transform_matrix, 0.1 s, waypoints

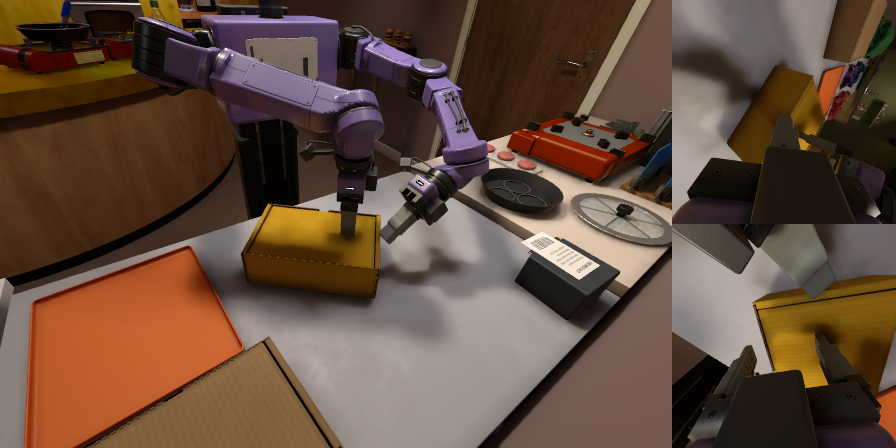R 557 -37 97, -11 9 -99, 80 -58 -14, 85. L 640 1 89, 0 -78 -62, 0 -62 78, 0. Base. Camera 981 -323 467, -68 40 -62, 49 87 4
right matrix: 0.587 0.803 -0.107 0.557 0.810 -0.580 0.086 -0.037 0.007 -0.137 -0.991 0.097; gripper: 0.085
left matrix: 1.000 -0.001 -0.004 0.640 -0.004 -0.620 -0.784 0.001 -0.002 0.784 -0.620 0.089; gripper: 0.000
base: 0.000 0.000 0.000

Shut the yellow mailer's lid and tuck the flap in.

right matrix: 0.588 0.800 -0.119 0.557 0.809 -0.580 0.096 -0.043 0.008 -0.153 -0.988 0.115
left matrix: 1.000 -0.004 -0.006 0.645 -0.007 -0.648 -0.762 0.006 -0.001 0.762 -0.648 0.094
base: 0.001 0.000 0.000
